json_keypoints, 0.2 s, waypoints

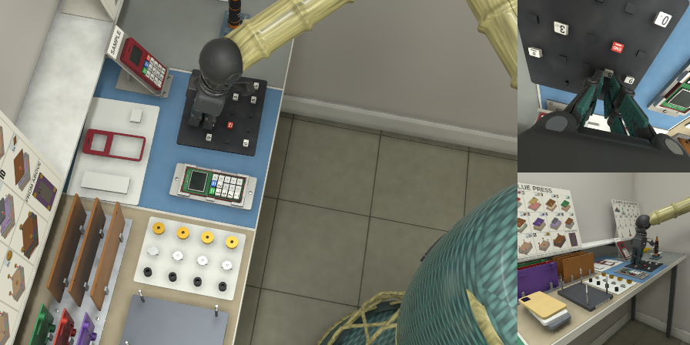R 741 41 833, 14 10 -98, -60 80 -1, 13. Base. Camera 158 548 2245, 26 -32 -91, -70 -71 5
{"arm": {"points": [723.6, 29.2, 951.3, 750.8, 28.1, 833.3, 731.0, 54.6, 833.1]}, "base": [0.0, 0.0, 0.000]}

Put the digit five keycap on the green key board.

{"arm": {"points": [716.4, 31.7, 961.9, 741.5, 35.2, 843.8, 725.2, 57.1, 844.1]}}
